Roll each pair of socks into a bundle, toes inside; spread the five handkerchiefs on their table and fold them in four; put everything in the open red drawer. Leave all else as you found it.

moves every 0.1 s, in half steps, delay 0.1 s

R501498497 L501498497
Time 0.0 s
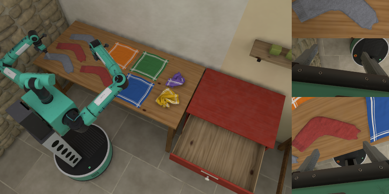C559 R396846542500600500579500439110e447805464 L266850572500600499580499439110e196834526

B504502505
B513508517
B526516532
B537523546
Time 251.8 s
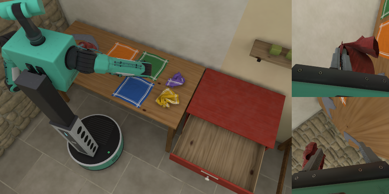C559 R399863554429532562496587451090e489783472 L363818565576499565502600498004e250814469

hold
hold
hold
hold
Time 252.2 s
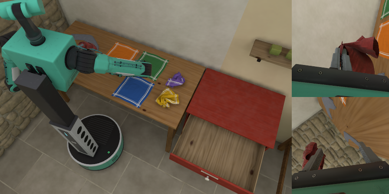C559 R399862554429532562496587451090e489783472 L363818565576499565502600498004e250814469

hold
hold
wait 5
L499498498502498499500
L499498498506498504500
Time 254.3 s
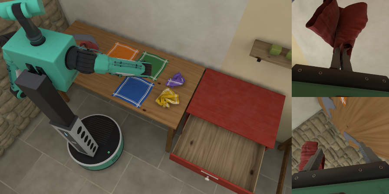C559 R399862554429532562496587451090e489783472 L363817564575498566441456567004e263817456

L498498501576498565500e454496542
L496500502567498556500e426488574
L496500497563498553500
L496500497569496561500
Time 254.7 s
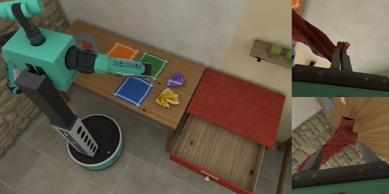C559 R399863554429532562496587451090e489783472 L362818565576499565474408528004e255816464

L500498496579496567500
L500498496581498571500
L497500499581498571500
L497500499583496570500
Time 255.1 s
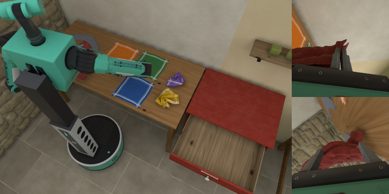C559 R399862554429532562496587451090e489783472 L362817565576499565524407471004e251815467

L497500499583496570500
L499498498581498571500
L499498498581498571500
L499498498584496572500
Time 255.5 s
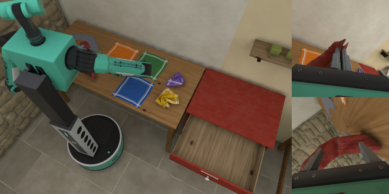C559 R399863554429532562496587451090e489783472 L362817565576499565561465429004e251815467

L499498498584496572500
L497498499583498570500
L497498499581498571500
L497500499581496571500
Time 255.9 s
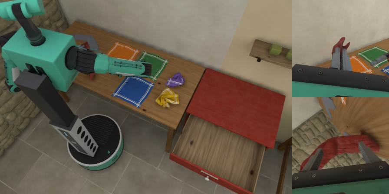C559 R399862554429532562496587451090e489783472 L362817565576498565558546433004e251815468

L499498498583496570500
L499498498584498572500
L499498498584498572500
L497498499583496570500
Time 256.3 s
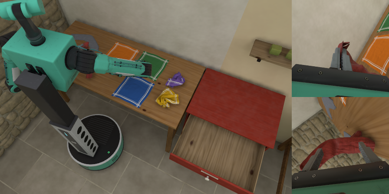C559 R399862554429532562496587451090e489783472 L363817565576499565524594474004e251815468

L497498499581496571500
L499498498581496571500
L499498498583498570500
L497498499584498572500
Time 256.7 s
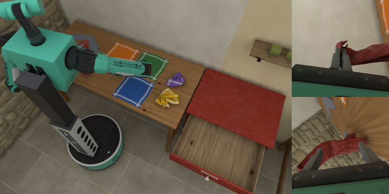C559 R399862554429532562496587451090e489783472 L363817565575499566471589535004e251815467

L497498499582496573500
L499498498581496571500
L498498496581498571500
L498498496581498571500
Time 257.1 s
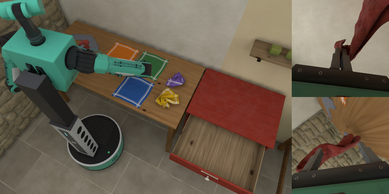C559 R399863554429532562496587451090e489783472 L363817565575499566435517574004e251815467

L499498498583498570500
L499498498584496572500
L499498498582496573500e477494530
L499498498581498571500e457486556
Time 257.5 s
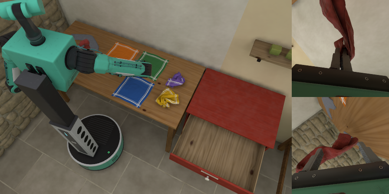C559 R399862554429532562496587451090e489783472 L363817565575499566448438559004e252815467

L497498499583498570500e488496520
L497498499583496570500
L498498496577496566500
L499498494547498543500
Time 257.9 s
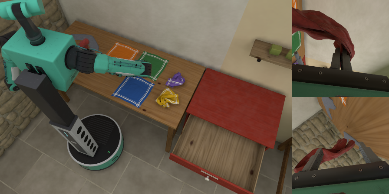C559 R399863554429532562496587451090e489783472 L362817565575498566493400505004e249814470

hold
hold
hold
hold
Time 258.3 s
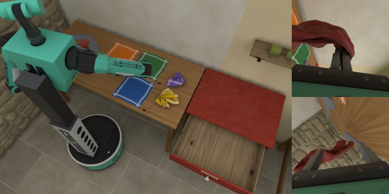C559 R399862554429532562496587451090e489783472 L363817564576499566505400492004e252815466

hold
hold
L496498497
hold
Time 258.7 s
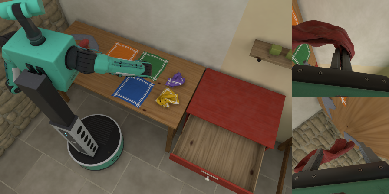C559 R399862554429532562496587451090e489783472 L363817565576499566505400492004e252815466

hold
hold
hold
hold
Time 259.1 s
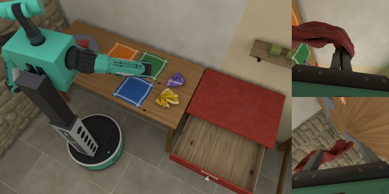C559 R399863554429532562496587451090e489783472 L362817565576499566505400492004e252815466

hold
hold
hold
hold
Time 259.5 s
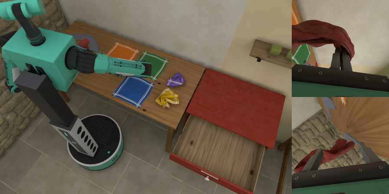C559 R399862554429532562496587451090e489783472 L362817565576499566505400492004e252815466

hold
hold
hold
hold
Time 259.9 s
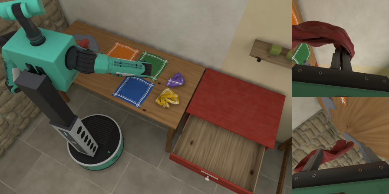C559 R399862554429532562496587451090e489783472 L362817565576499566505400492004e252815466

hold
hold
hold
hold
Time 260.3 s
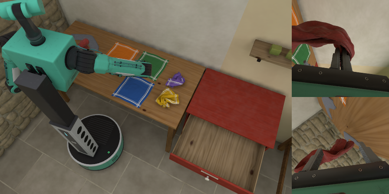C559 R399862554429532562496587451090e489783472 L362817565576499566505400492004e252815466

hold
hold
hold
hold
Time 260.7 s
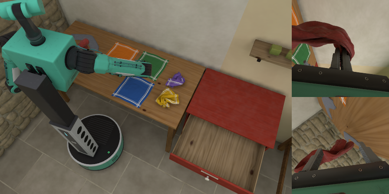C559 R399862554429532562496587451090e489783472 L362817565576499566505400492004e252815466

hold
hold
hold
hold
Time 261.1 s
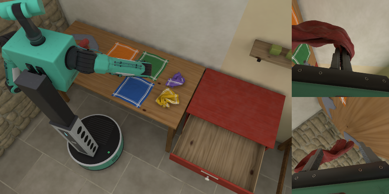C559 R399862554429532562496587451090e489783472 L362817565576499566505400492004e252815466

hold
hold
hold
hold
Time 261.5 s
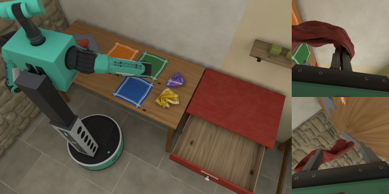C559 R399862554429532562496587451090e489783472 L362817565576499566505400492004e252815466

hold
hold
hold
hold
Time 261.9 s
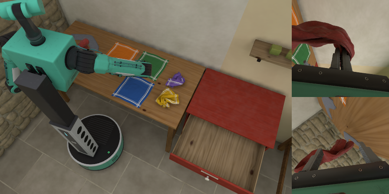C559 R399862554429532562496587451090e489783472 L362817565576499566505400492004e252815466

hold
hold
hold
hold
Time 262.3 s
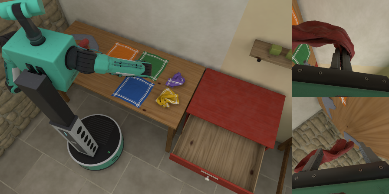C559 R399862554429532562496587451090e489783472 L362817565576499566505400492004e252815466

hold
hold
L499490498513500509500
L498482501523500519500
L496480502527498522500e523506479
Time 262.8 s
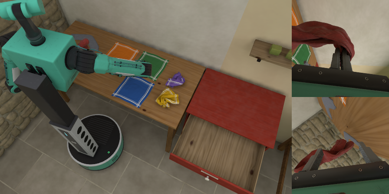C559 R399862554429532562496587451090e489783472 L362817565576499566506401491004e251815467

L497480499527498522500e512504492
L498478501527500522500e505502502
L497482504525500523500e503502505
L497484504525498523500e498502510
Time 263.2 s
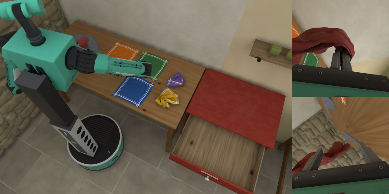C559 R399862554429532562496587451090e489783472 L362813565576498565524408469004e255816464

L497484504523498524500e503502505
L497486504507500523500e535510480
L496492505490502525500e568518461
L496496506481502525500e582522467
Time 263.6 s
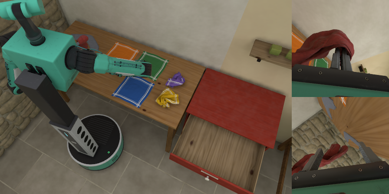C559 R399862554429532562496587451090e489783472 L362810567576503565539418458004e257816463

L494496510478500527500
L492496515478500527500
L490496516478500527500
L489496517478502527500
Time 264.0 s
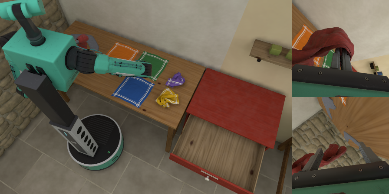C559 R400862554429532562496587451090e489783472 L361809569573527562555422470004e273821460

L488496515479502524500
L488496515479500524500
L489496514478500527500e534512579
L489498514478502527500e532508585
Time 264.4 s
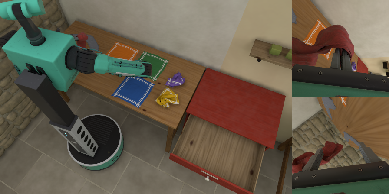C559 R399863554429532562496587451090e489783472 L359808573568548556567429480004e280824473

L489498514478502527500e523502589
L488498513478502527500e504494599
L489500510478500527500e485488607
L490500507479500524500e480482607
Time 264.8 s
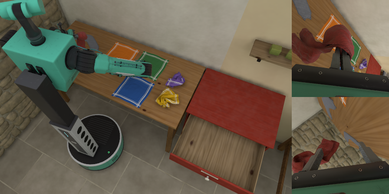C559 R400862554429532562496587451090e489783472 L357808577556569546580441490004e284825492

L489500505479502524500e483476603
L491500500477502525500e487472597
L492500497479502524500e492470585
L494500496488502515500
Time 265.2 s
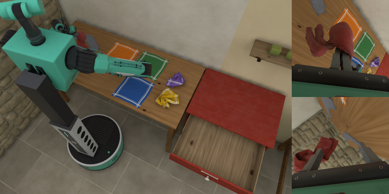C559 R399862554429532562496587451090e489783472 L354808579539586532591459499004e280820513

hold
hold
hold
hold
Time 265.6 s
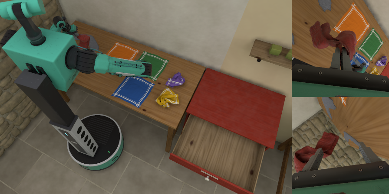C559 R399863554429532562496587451090e489783472 L354808579534590526594465500004e280818519

hold
hold
hold
hold
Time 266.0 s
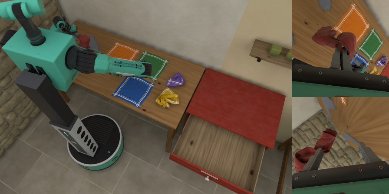C559 R399863554429532562496587451090e489783472 L354808579534590526594465500004e280818519

hold
hold
hold
hold
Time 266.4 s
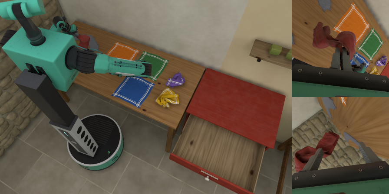C559 R399862554429532562496587451090e489783472 L354808579534590527594465500004e280818519

hold
hold
hold
hold
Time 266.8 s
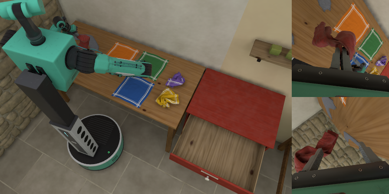C559 R399863554429532562496587451090e489783472 L354808579534590526594465500004e280818519

hold
hold
hold
hold
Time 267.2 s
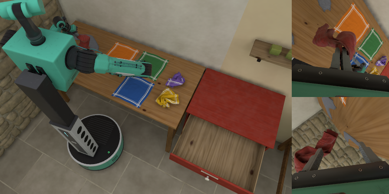C559 R399863554429532562496587451090e489783472 L354808579534590526594465500004e280818519

hold
hold
hold
hold
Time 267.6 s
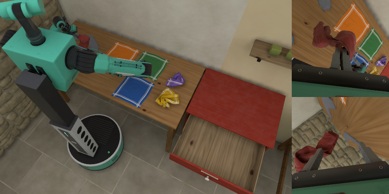C559 R399863554429532562496587451090e489783472 L354808579534590527594465500004e280818519

hold
hold
hold
hold
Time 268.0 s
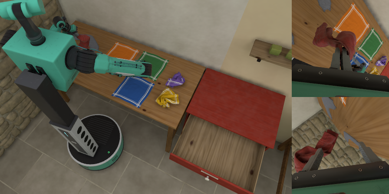C559 R399863554429532562496587451090e489783472 L354808579534590526594465500004e280818519

hold
hold
hold
hold
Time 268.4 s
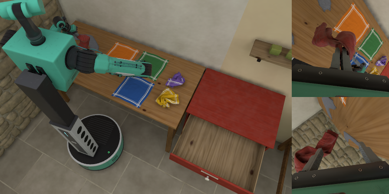C559 R399863554429532562496587451090e489783472 L354808579534590527594465500004e280818519

hold
hold
hold
hold
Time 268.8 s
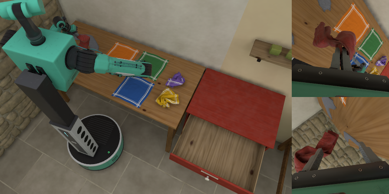C559 R399863554429532562496587451090e489783472 L354808579534590527594465500004e280818519

hold
hold
hold
R505498497492496488497 L509498491505498488500e478500491
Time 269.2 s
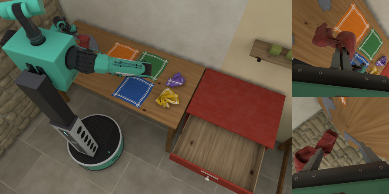C559 R399863554429532562496587451090e489783472 L354808579534590526594465500004e280818519

R512498494484494477494 L520496486511496474500e459504472
R514494493482494473500 L522494482513494469500e464510451
R513496491482494473497 L521494480515494468500e479516437
R514496493481494472500 L521494480515496468500e485518427
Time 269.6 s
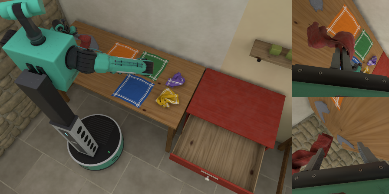C559 R401863553431544557507583444084e492778473 L357808577544584532589454500004e273819513

R517496494481494472497 L520494483515496468500e490516424
R517496494484494472500 L520492483515496468500
R516498492484492472497 L520494483515494468500
R516496492482492473500 L520492483515494468500
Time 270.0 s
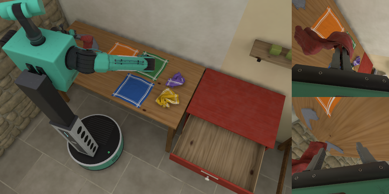C559 R406862552442567546528569433078e494772476 L363807573562565543573432496004e271822497

R516494492481494472497 L518492482513496469500
R515494490481494472500 L518492482513496469500
R518494491482494473497 L518492482515496468500
R519492493482494473500 L517492480515496468500e499494433
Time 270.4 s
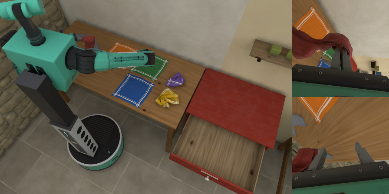C559 R410861550456584533544552427072e495765483 L367806569574544551556418491004e269823481

R518494491481494472497 L517492480515494468500e510494432
R518494491482494473500 L517492480515494468500e515496436
R520492490482494473497 L515492481515496468500e508494451
R519490493481492472500 L515492481515496468500e490492476
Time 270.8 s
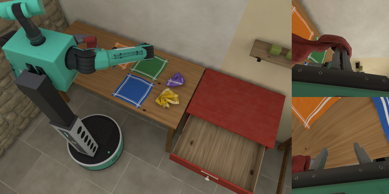C559 R414860549473594519556531423066e492760491 L372805565579520558535408483004e271821466

R519492493481492472497 L515492481515496468500e471492504
R519492493482494473500 L513490482515496468500e461494525
R517490494485494474500 L511492483511496469500
R511492495489496483500 L507494487508496480500
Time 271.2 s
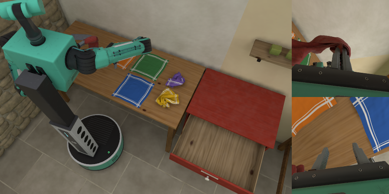C559 R419858547493600504564508423060e488755500 L376803561579494561513405473004e266820464

L501496493
hold
hold
hold
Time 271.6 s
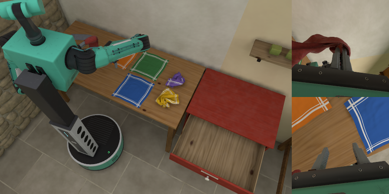C559 R420857547500600499565499424060e486754504 L377803560577485562506405470004e263819467

hold
R497500499
R496500500
hold
